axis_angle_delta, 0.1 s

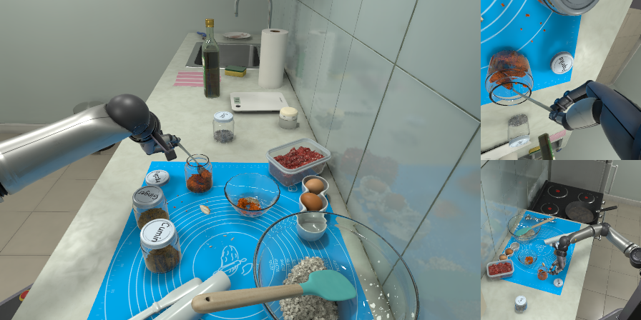R 527 -379 113, 93 12 -36, -35 62 -70, 0, tips 13 34 104, 19 44 105, 7 44 104, -8 36 47. Camera 221 -879 472, 59 55 -59, 70 -72 3

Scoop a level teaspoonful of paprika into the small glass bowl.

position: -0.4 1.4 -0.5; rotation: -0.97 -0.26 0.03 11.1; thumb: 0.2 1.8 -0.8; index: -0.2 -1.0 -0.4; middle: -0.2 -0.9 -0.5; ring: 0.0 0.0 0.0
